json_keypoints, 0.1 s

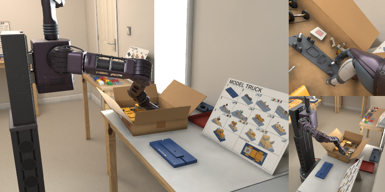R 516 -58 20, 0 0 -100, 99 -15 0, 60, tips 13 3 105, 20 76 106, 5 76 106, -8 34 55, -18 33 50. Base. Camera -109 -1347 575, 39 88 -28, 91 -41 -1
{"arm": {"points": [516.0, -58.4, 140.3, 476.2, -52.3, 20.3, 555.5, -64.2, 20.2], "thumb": [12.8, 2.9, 105.0], "index": [19.8, 75.5, 105.5], "middle": [5.0, 75.6, 105.6], "ring": [-8.1, 34.1, 55.4], "little": [-18.2, 33.2, 50.0]}, "base": [0.0, 0.0, 0.000]}

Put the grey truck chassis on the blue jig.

{"arm": {"points": [516.0, -58.5, 140.3, 479.8, -52.8, 20.4, 551.8, -63.7, 20.3], "thumb": [12.8, 5.9, 105.0], "index": [19.8, 71.5, 105.5], "middle": [5.0, 70.6, 105.6], "ring": [-8.1, 34.0, 55.5], "little": [-18.1, 33.2, 50.1]}}
